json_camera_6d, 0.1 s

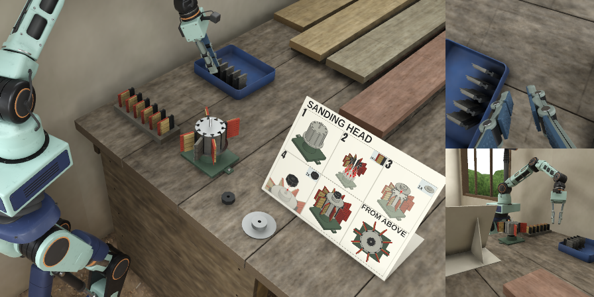R -32 -276 1697, 35 72 60, -13 67 -73, 26. Base. Camera 1105, 3 -74 -68
{"arm": {"position": [-0.032, -0.276, 1.697], "rotation": [0.926, -0.179, -0.333, -0.131, 0.673, -0.727], "gripper": 0.026}, "base": [0.000, 0.000, 0.000]}

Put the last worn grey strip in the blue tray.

{"arm": {"position": [-0.037, -0.240, 1.648], "rotation": [0.840, 0.015, -0.542, -0.446, 0.587, -0.675], "gripper": 0.026}, "base": [0.000, 0.000, 0.000]}
